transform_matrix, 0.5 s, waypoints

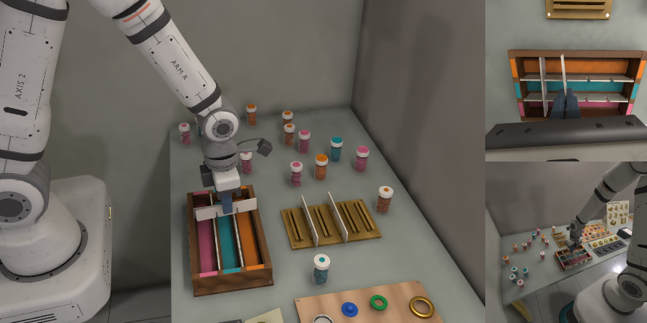R 428 33 71, 1 0 -100, 2 -100 0, 2. Base. Camera 347 -622 704, 14 78 -61, 97 -22 -5
matrix: 1.000 0.018 0.006 0.428 0.018 -1.000 -0.001 0.033 0.006 0.001 -1.000 0.071; gripper: 0.002
base: 0.000 0.000 0.000

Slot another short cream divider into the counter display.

matrix: 0.997 -0.078 0.006 0.420 -0.078 -0.997 -0.001 0.035 0.006 0.001 -1.000 0.072; gripper: 0.000
